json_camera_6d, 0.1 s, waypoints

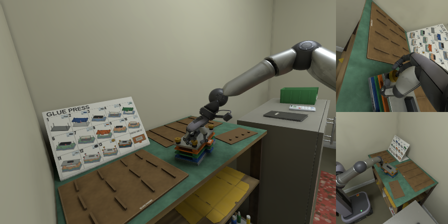R 111 129 591, 10 97 24, -99 11 -5, 18, tips 14 18 90, 14 61 91, 5 36 62, -9 34 55. Base. Camera 366, -10 -97 -24
{"arm": {"position": [0.111, 0.129, 0.591], "rotation": [0.071, 0.233, -0.970, -0.993, 0.111, -0.046], "gripper": 0.018, "thumb": [0.014, 0.018, 0.090], "index": [0.014, 0.061, 0.091], "middle": [0.005, 0.036, 0.062], "ring": [-0.009, 0.034, 0.055]}, "base": [0.000, 0.000, 0.000]}

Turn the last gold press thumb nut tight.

{"arm": {"position": [0.104, 0.124, 0.617], "rotation": [0.070, 0.230, -0.971, -0.993, 0.113, -0.045], "gripper": 0.018, "thumb": [0.015, 0.018, 0.090], "index": [0.014, 0.060, 0.091], "middle": [0.005, 0.037, 0.062], "ring": [-0.009, 0.034, 0.056]}, "base": [0.000, 0.000, 0.000]}
